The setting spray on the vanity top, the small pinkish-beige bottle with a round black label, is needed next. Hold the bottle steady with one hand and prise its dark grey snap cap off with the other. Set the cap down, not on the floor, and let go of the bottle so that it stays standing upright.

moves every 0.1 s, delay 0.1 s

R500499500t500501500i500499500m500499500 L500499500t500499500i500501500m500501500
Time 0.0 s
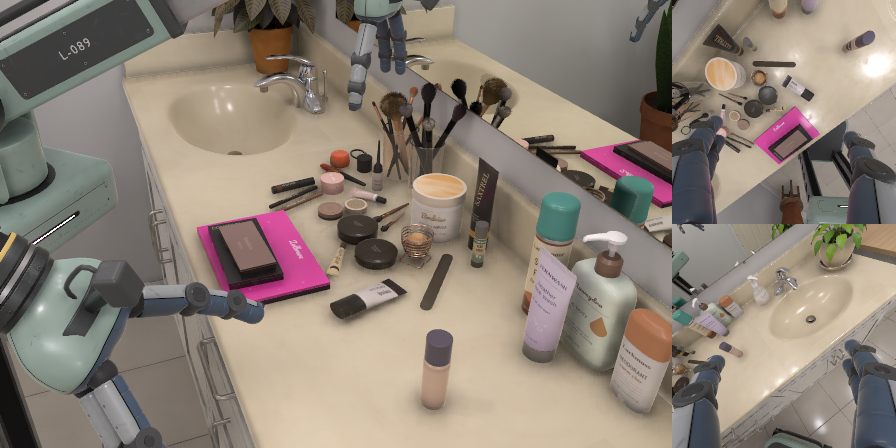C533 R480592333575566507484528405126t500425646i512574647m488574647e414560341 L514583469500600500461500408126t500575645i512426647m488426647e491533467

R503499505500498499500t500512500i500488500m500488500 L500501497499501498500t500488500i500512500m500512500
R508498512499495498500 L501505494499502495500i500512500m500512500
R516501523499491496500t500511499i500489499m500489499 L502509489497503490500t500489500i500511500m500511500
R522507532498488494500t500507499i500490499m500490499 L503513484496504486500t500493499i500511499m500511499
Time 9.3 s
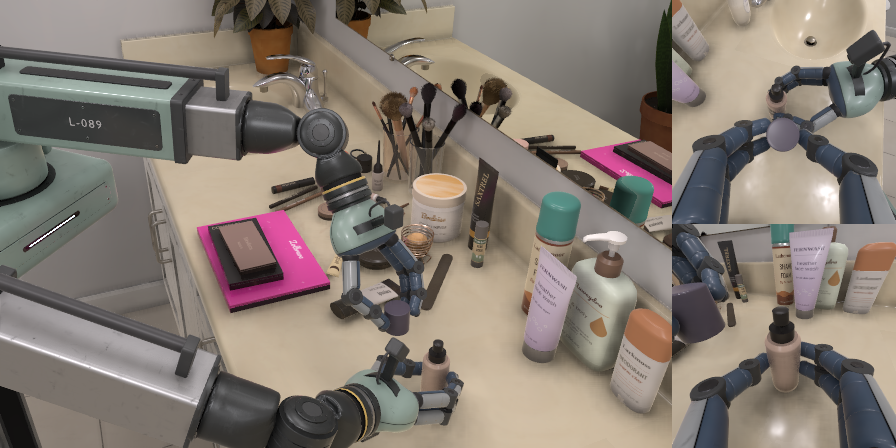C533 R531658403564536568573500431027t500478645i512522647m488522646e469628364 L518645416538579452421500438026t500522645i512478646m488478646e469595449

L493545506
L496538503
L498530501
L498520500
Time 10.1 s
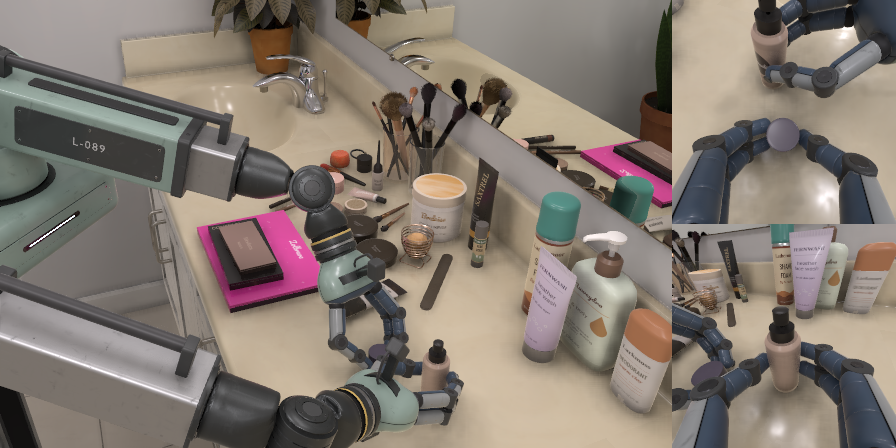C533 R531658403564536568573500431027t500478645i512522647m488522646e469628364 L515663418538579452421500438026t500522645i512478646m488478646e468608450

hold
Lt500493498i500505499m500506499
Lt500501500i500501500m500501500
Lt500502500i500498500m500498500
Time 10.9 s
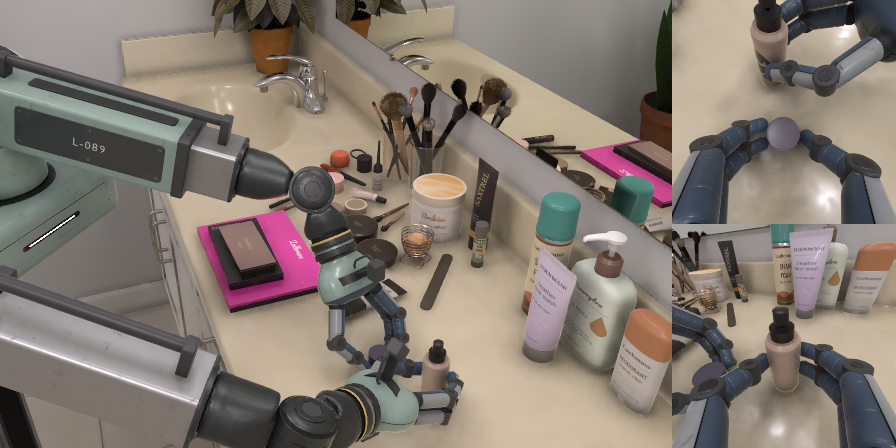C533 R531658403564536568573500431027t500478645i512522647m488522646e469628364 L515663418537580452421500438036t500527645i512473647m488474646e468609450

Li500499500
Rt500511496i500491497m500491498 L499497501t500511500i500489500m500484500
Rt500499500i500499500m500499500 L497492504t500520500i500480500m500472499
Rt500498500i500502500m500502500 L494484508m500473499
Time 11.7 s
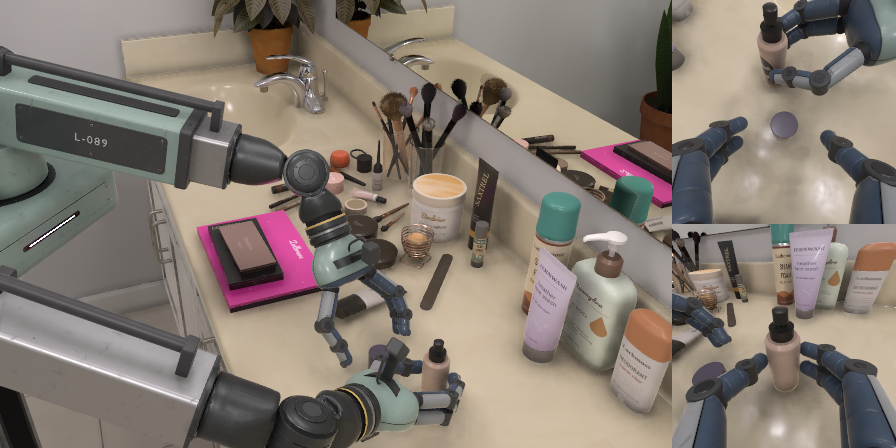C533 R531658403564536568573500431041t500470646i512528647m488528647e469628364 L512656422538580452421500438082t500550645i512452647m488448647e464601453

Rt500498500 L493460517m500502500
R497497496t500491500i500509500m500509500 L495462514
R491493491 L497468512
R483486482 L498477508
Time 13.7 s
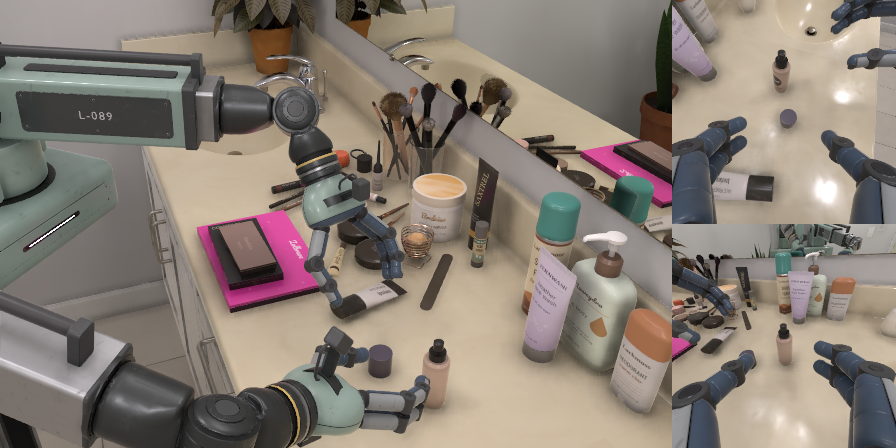C533 R515639385564536568573500431065t500458645i512541647m488540647e452611350 L510640429537580452421500438082t500550645i512452647m488451647e462590458

hold
hold
hold
hold
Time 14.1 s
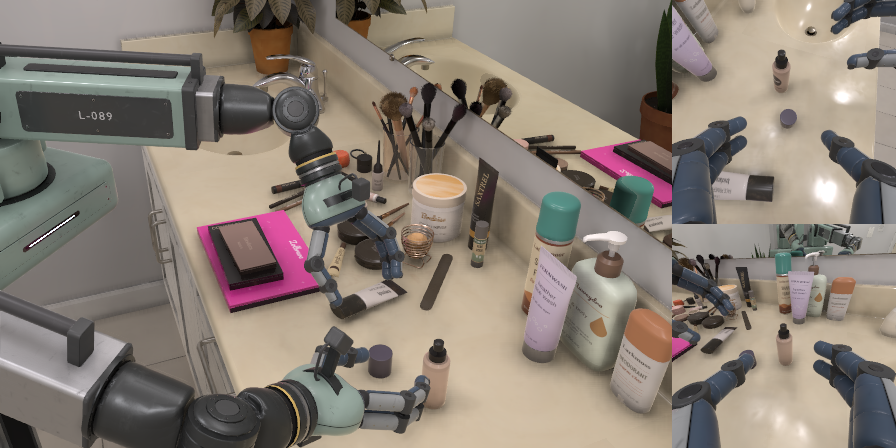C533 R515639385564536568573500431065t500458645i512541647m488540647e452611350 L510640429537580452421500438082t500550645i512452647m488451647e462590458

done
